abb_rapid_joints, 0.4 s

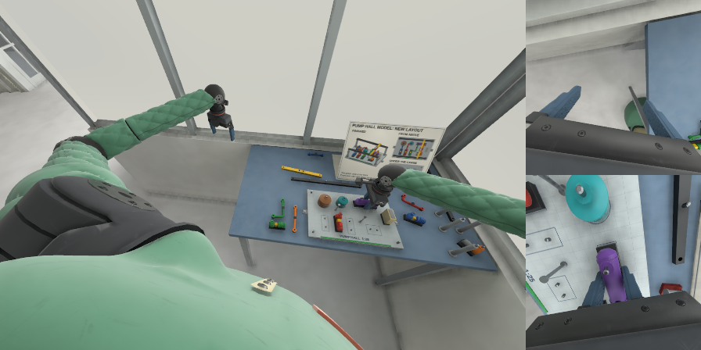R joints 77 42 -105 104 73 -69 -46, 709 -166 40, 0 0 -100, 93 38 0, 30. L joints 19 68 -21 105 70 -94 22, 658 589 170, 0 0 -100, 0 -100 0, 110. Torso joints 800. Base. Camera 129 41 753, 54 31 -78, 50 -86 0
T_ROB_R: MoveAbsJ [76.5,42.1,-105.5,104.0,73.1,-68.6,-45.9], vmax, fine, tool0;
T_ROB_R: g_MoveTo 29.5;
T_ROB_L: MoveAbsJ [19.2,68.2,-21.5,104.9,69.7,-94.1,21.7], vmax, fine, tool0;
T_ROB_L: g_MoveTo 110.0;
Set_torso [800.1];
Set_base [0.0,0.0,0.0];

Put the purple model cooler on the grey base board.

T_ROB_R: MoveAbsJ [76.0,41.9,-105.6,103.5,72.6,-68.2,-45.9], vmax, fine, tool0;
T_ROB_R: g_MoveTo 19.1;
